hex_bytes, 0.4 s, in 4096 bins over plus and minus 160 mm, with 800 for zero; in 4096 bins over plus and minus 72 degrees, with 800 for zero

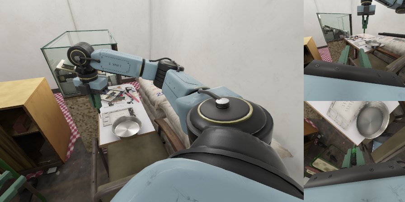R -231 327 446, 0 100 1, 96 1 -27, 12. L -363 362 165, 18 0 98, 95 26 -18, 30. Camera 1235, 0 57 82, 100 0 0

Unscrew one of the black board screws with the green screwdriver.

9F185784B7FC7F49D0FF1800800800800800800B91
